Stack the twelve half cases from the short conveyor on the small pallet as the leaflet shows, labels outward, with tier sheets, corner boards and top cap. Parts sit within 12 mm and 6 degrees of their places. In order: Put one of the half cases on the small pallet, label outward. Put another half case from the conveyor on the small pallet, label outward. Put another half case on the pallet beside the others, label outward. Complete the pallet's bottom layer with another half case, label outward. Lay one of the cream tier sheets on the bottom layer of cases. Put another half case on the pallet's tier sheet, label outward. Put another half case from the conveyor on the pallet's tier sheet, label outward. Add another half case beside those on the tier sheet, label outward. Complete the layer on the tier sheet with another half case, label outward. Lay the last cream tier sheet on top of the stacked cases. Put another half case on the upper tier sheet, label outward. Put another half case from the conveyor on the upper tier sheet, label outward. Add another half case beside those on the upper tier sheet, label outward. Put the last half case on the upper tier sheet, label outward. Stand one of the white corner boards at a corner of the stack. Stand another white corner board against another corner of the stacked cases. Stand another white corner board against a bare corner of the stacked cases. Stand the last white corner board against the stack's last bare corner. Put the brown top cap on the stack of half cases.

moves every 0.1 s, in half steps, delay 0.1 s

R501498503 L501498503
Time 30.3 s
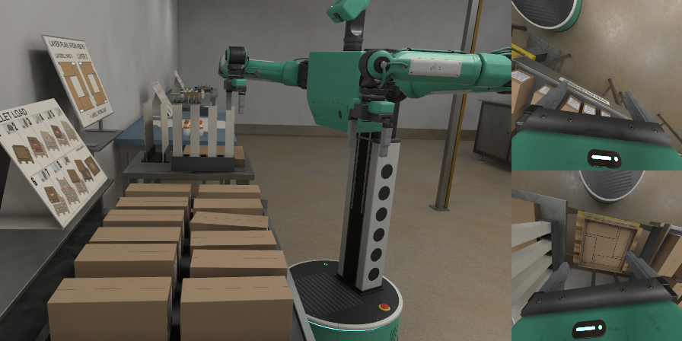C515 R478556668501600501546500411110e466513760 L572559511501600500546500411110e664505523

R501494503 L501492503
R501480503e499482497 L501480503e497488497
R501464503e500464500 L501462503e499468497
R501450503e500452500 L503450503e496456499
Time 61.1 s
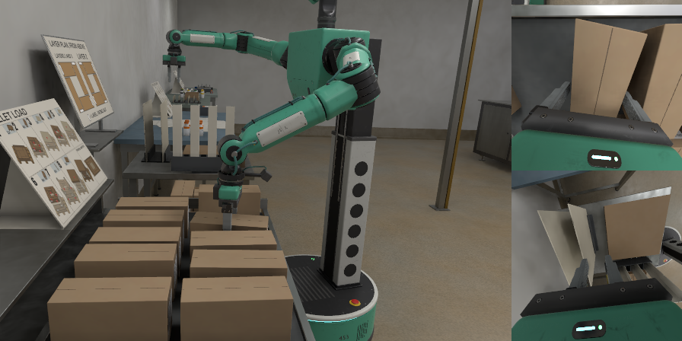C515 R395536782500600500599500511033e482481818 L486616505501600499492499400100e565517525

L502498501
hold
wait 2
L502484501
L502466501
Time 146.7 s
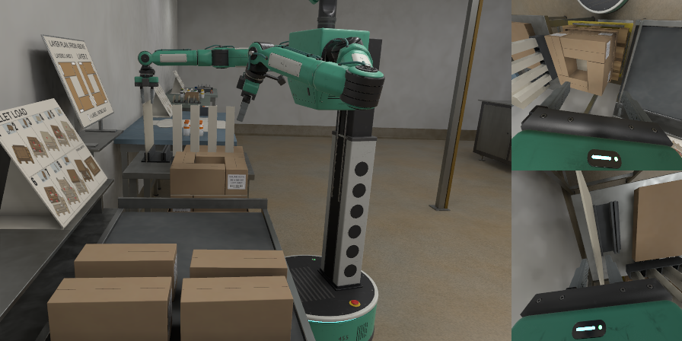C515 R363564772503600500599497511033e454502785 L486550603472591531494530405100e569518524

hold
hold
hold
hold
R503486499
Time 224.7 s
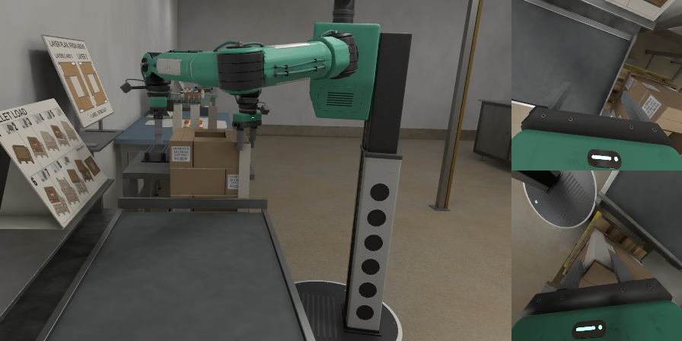C515 R492584618500600501438501422056e482526710 L426566555500600500476500597100e490510487

hold
R502498501500500500500
R504492500
R504482500
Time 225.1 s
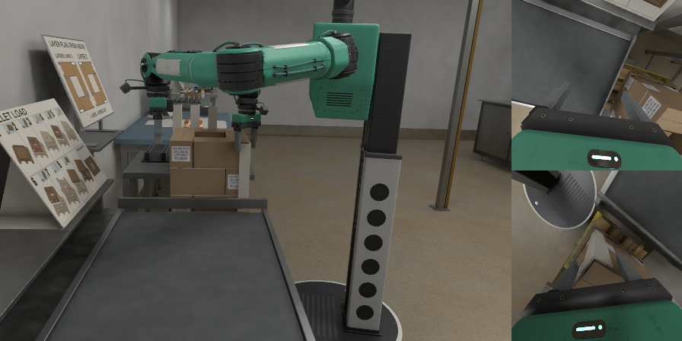C515 R492584618500600501437501422075e482526710 L426567555500600500476500597100e490510487

R503470503
R499446508
R495426517e493454517
R489420539e500446539
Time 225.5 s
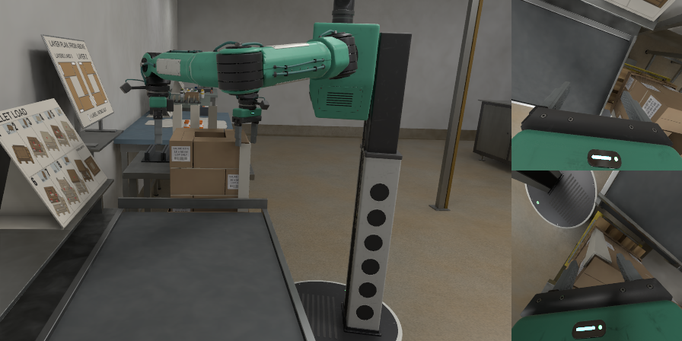C515 R492578618500600501437501422075e481523710 L426566555500600500476500597100e490510487

R479428563
R466446592
R458462612
R454474626
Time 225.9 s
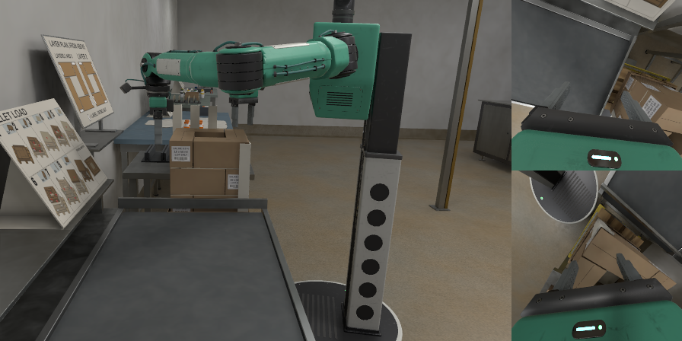C515 R487563630500600501437501422075e484513723 L426566555500600500476500597100e490509487

R454480626
R452480627500500500500
R452480627
R453478630e576476584
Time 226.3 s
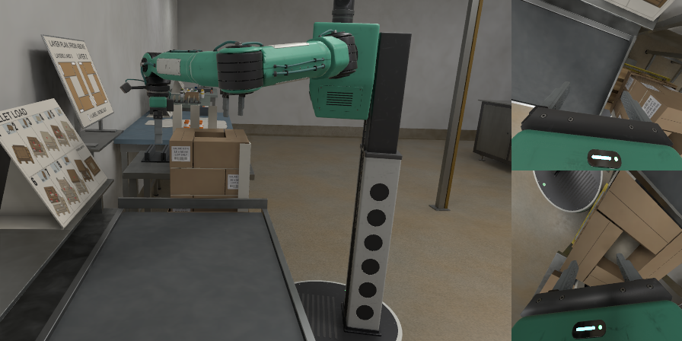C515 R477559657500600500437500422075e498509747 L426566555500600500476500597100e490509487

R452478627e573476572
R452480627e569484560
R451480629e566484552
R452480627
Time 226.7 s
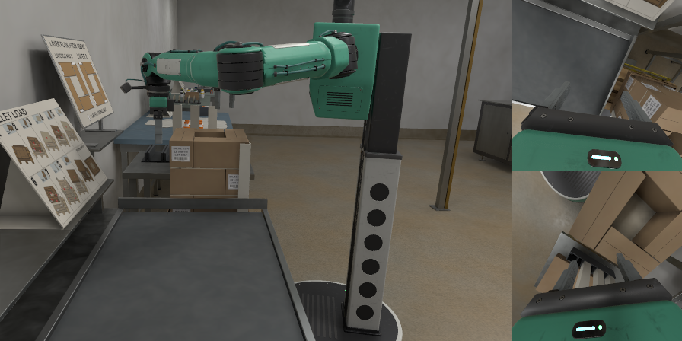C515 R466554684501600500437500422075e514505763 L426566555500600500476500597100e490509487

R453478623
R458480610
R465484594
R475488568
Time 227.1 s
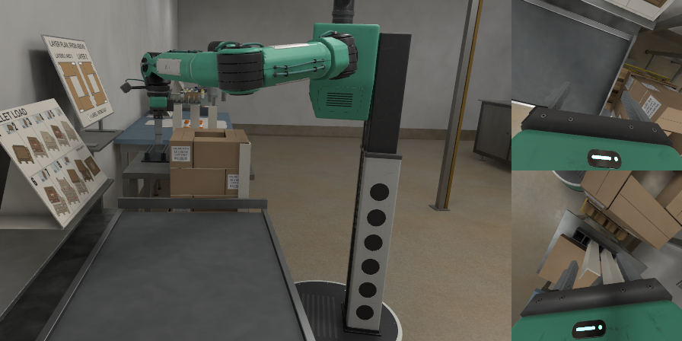C515 R456551710501600500437500422075e526503771 L426566555500600500476500597100e490510487

R483492543
R493494519
hold
R503498499
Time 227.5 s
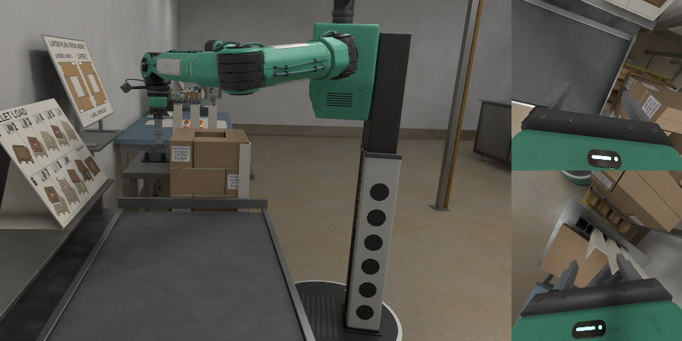C515 R451549720501600500437501422075e528502772 L426566555500600500476500597100e490510487

R503500499500500500500
R503502499
R503512499
R504528500
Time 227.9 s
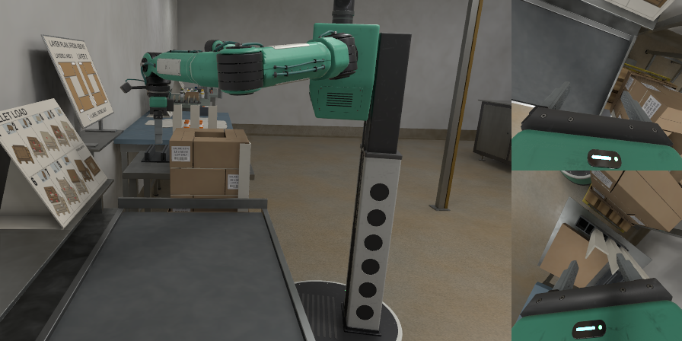C515 R451549720501600500437501422075e528502772 L426566555500600500476500597100e490510487

R504548501e497512497
R504558501
R502548501500498500500
R504532500
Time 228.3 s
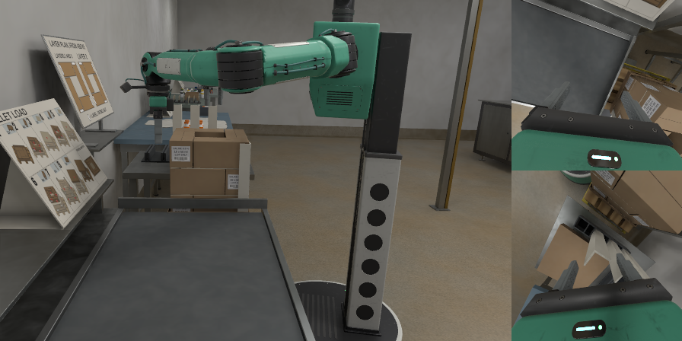C515 R452558720501600500437501422075e529505773 L426566555500600500476500597100e490509487

R503512499
hold
hold
R503498499500500500476
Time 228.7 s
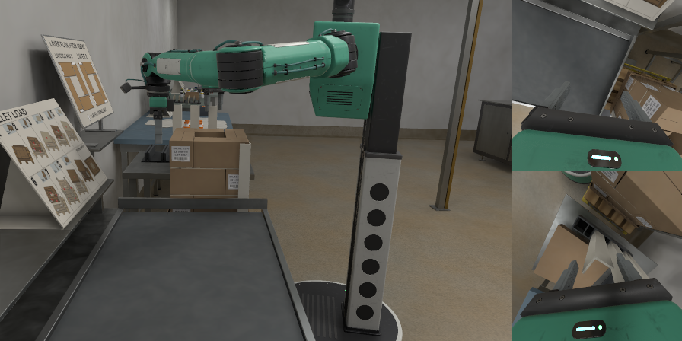C515 R452563720501600500438501422075e529507772 L426566555500600500476500597100e490509487

hold
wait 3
R502498501500500500493
R502498501500500500504
hold
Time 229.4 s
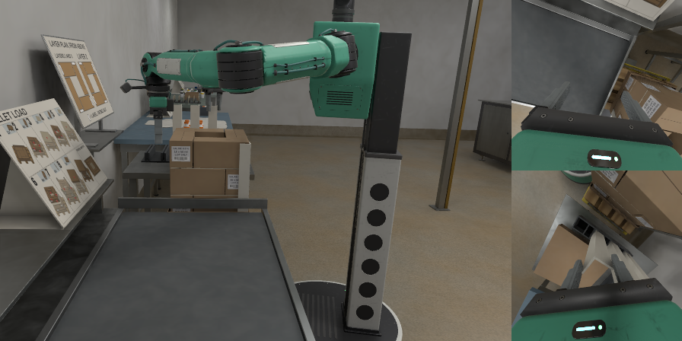C515 R452563720501600500438501422056e529506772 L426566555500600500476500597100e490509487

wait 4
R503498499
R501498496
hold
hold
hold
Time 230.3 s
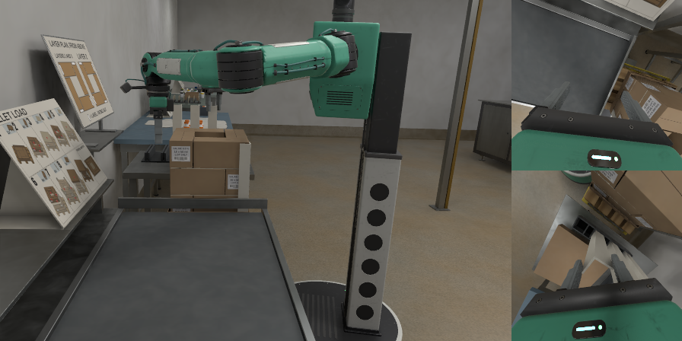C515 R452563720501600501438501422056e529507772 L426566555500600500476500597100e490509487

R504480500
R504458500
R502424501
R503400499
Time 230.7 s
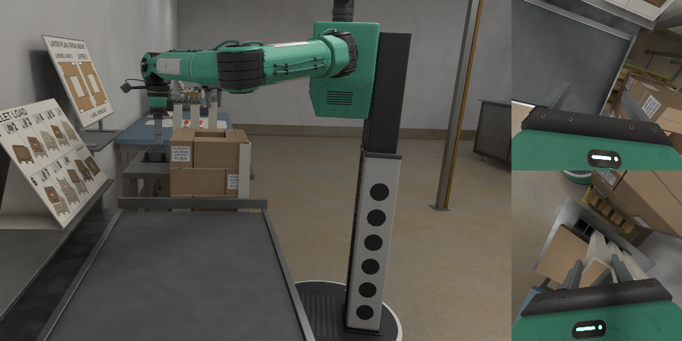C515 R452557720501600501438501422056e529505772 L426566555500600500476500597100e490509487

R509388495500496500500e490456498
R517400490500488500500
R533430481500470500500
R551466469500454500500
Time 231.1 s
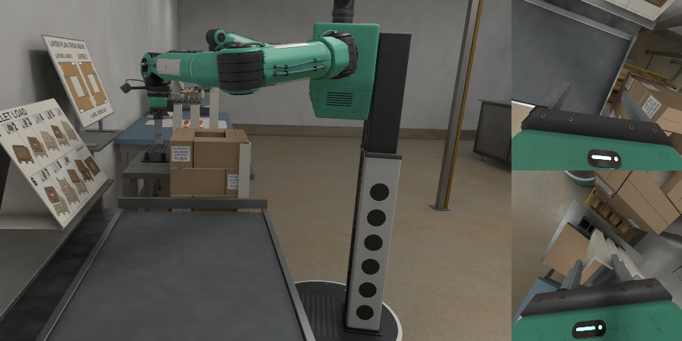C515 R455535718501600501447501415056e528497773 L426566555500600500476500597100e490510487

R565498461500442500500
R574512454500434500500
R577520453500430500500
R577522453500430500500
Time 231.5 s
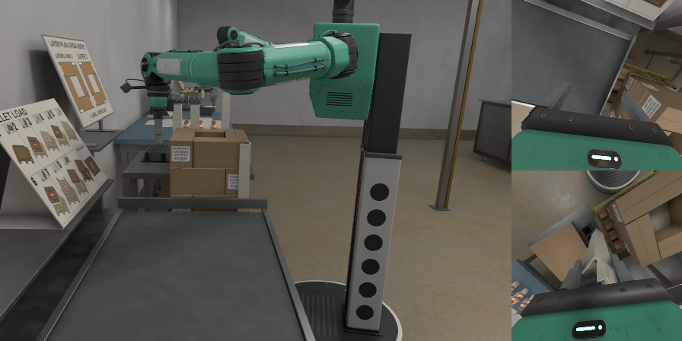C515 R468536710500600501484501401056e532497774 L426566555500600500476500597100e490510487

R571530457501432498500e509506504
R567540462501430498500
R557554469500430500500
R551566475500432500500
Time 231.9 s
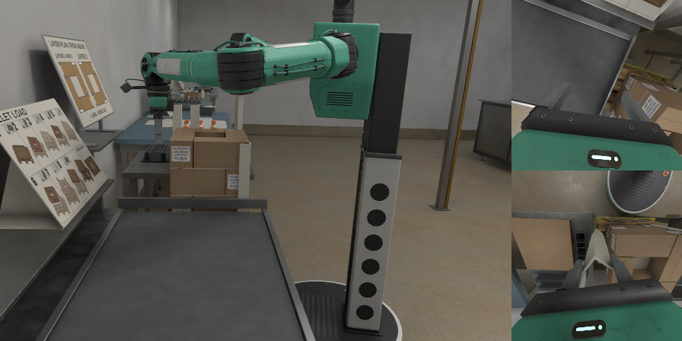C515 R482543701500600501535501406056e535499776 L426566555500600500476500597100e490509487

R544570476501436498500
R537568476501442498500
R524564473500458500500
R508556469500474500500
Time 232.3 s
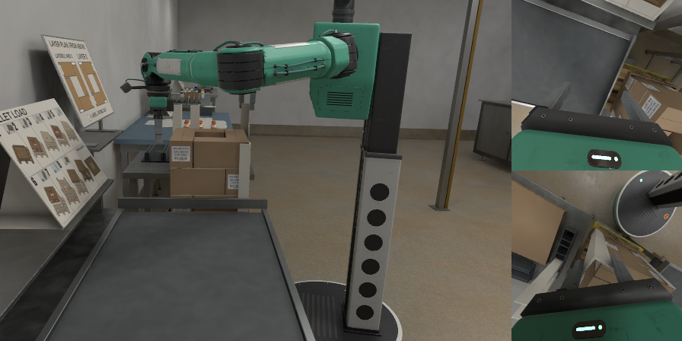C515 R490558696500600501573500431056e537506776 L426566555500600500476500597100e490509487

R496548466500488500500e461520478
R487540467
R489530474
R496520483
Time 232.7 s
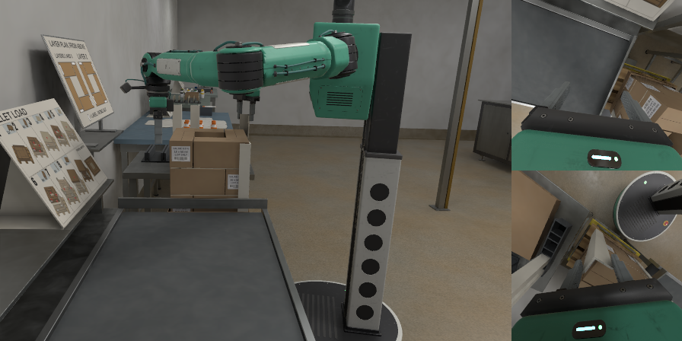C515 R489569689500600501578500437056e529511772 L426567555500600500476500597100e490510487

hold
hold
R502498501
hold
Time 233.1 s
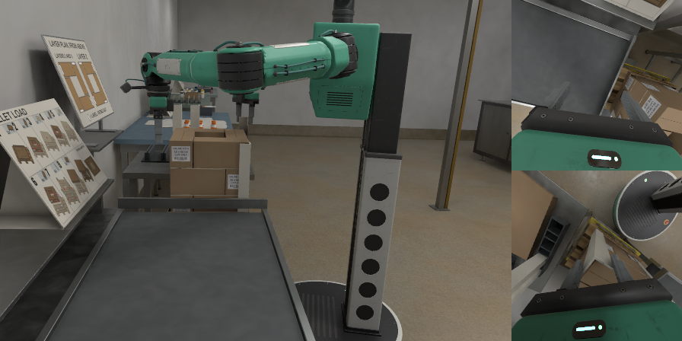C515 R488570688500600501578500437056e529512772 L426566555500600500476500597100e490509487

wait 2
R498500495
R495502491499498502500
R490506487497498503500
R489512485497498503500
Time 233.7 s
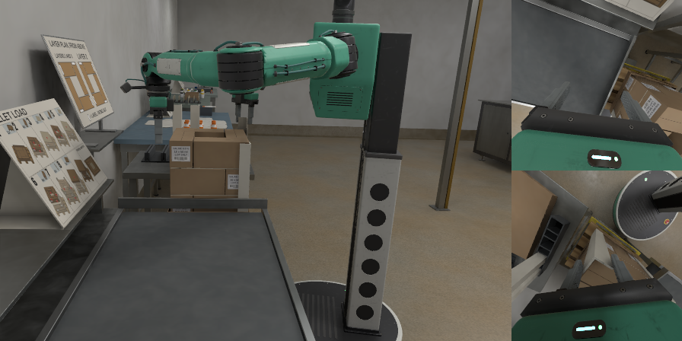C515 R488570687500600500578501437056e527513771 L426566555500600500476500597100e490509487

R492520488497498501500
R496528494
R499532497
R501532498
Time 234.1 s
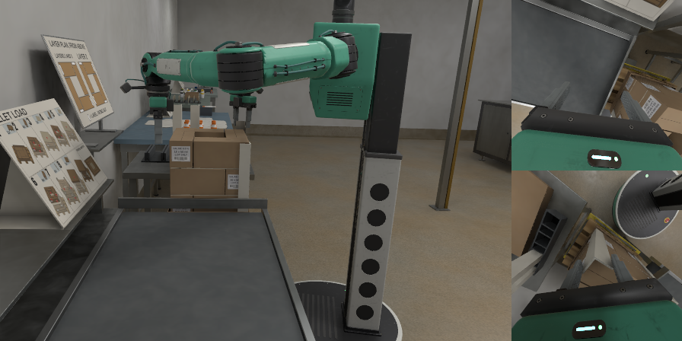C515 R486575684500600499579500438056e526515769 L426566555500600500476500597100e490509487

R501532498501500503500
R500530500502500501500
R500524500
R501516503502500501500
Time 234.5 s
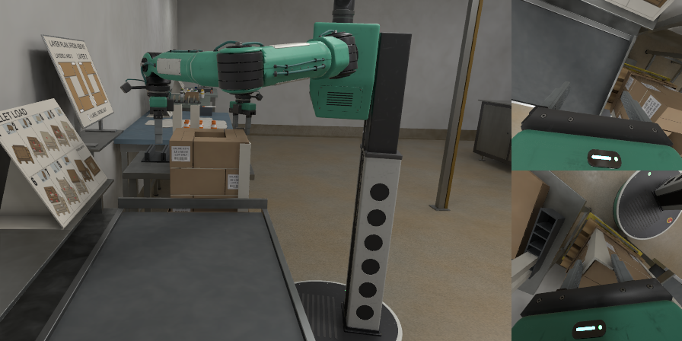C515 R485583684499600499579500438056e526519768 L426566555500600500476500597100e490509487

R502508501
hold
hold
hold
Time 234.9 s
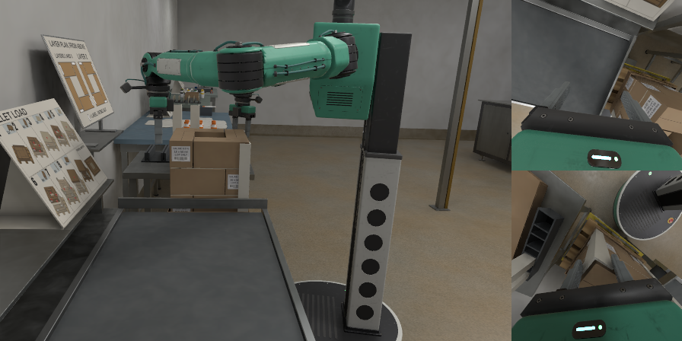C515 R485584684499600499579500438056e525520768 L426566555500600500476500597100e490509487

R501500503503500499519
hold
R502498501
R504492500
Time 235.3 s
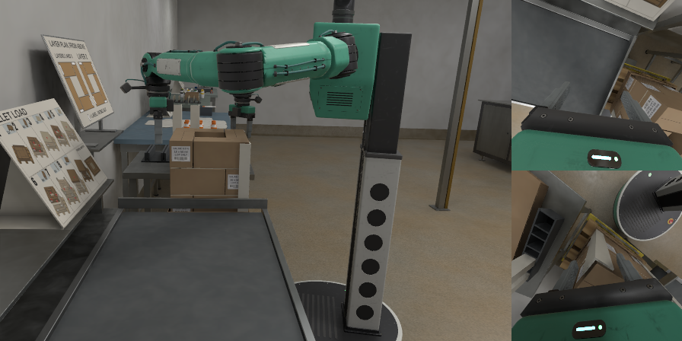C515 R485584684500600500579500438075e525520768 L426566555500600500476500597100e490510487

R504482500
R502468501
R497444503500504500500e494470504
R490424509500510500500
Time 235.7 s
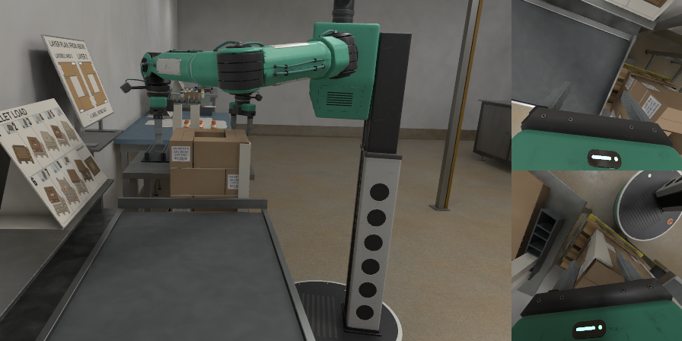C515 R485580684500600500579500438075e524516769 L426566555500600500476500597100e490510487

R474416518500524500500
R457424528498538499500
R438440542498556499500
R424460550498566499500
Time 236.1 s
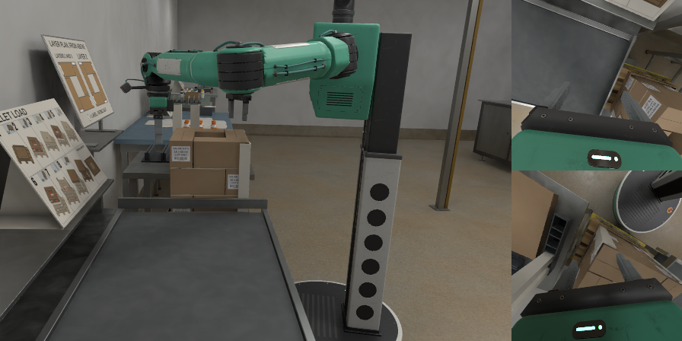C515 R478563689500600500564500423075e525510770 L426566555500600500476500597100e490510487

R416468555500572500500
R415472557500574500500e484484492
R413472556500576500500
R413472556500576500500
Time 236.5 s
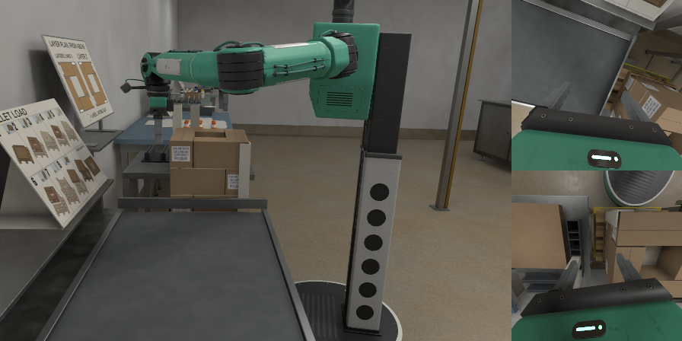C515 R460557701501600500515500401075e522507769 L426566555500600500476500597100e490510487

R413472556500576500500
R416472555500572500500
R424476550499566502500
R436480543499556502500e471488480
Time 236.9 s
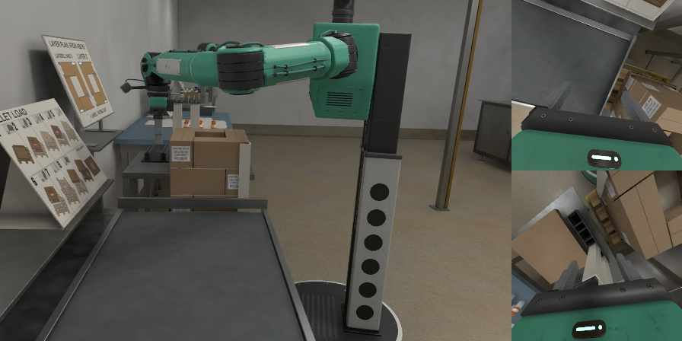C515 R441552712502600499461500408075e516505765 L426566555500600500476500597100e490510487

R455484532502540501500
R471488519502526501500
R488494508502514501500
hold
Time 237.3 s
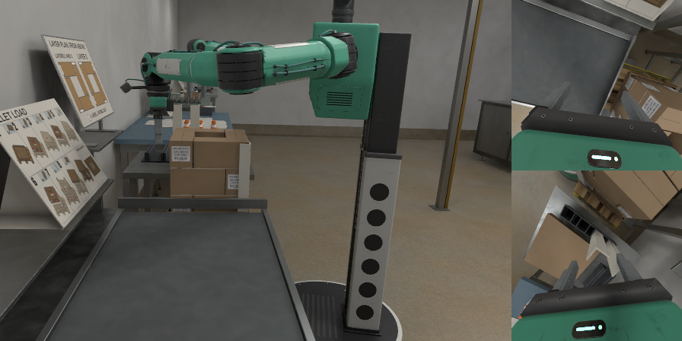C515 R432549718502600499439500421075e514503763 L426566555500600500476500597100e490509487

hold
hold
R503508499
R503520499
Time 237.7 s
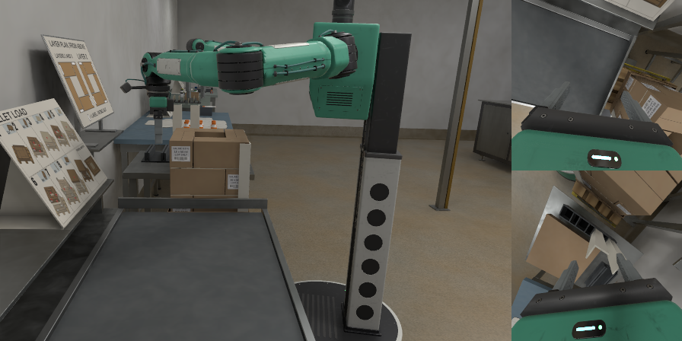C515 R432549718501600499437500422075e513503763 L426566555500600500476500597100e490509487

R503534499501498503500
R504542501
R504544501
R504542500502500501500
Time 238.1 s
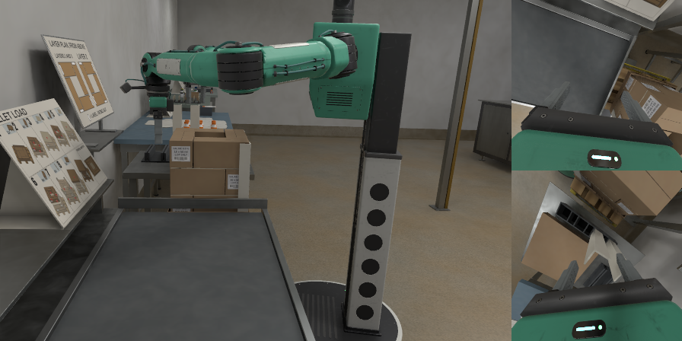C515 R432558718500600500438500422075e514507763 L426566555500600500476500597100e490509487

R503530499
R503518499
hold
R502500501
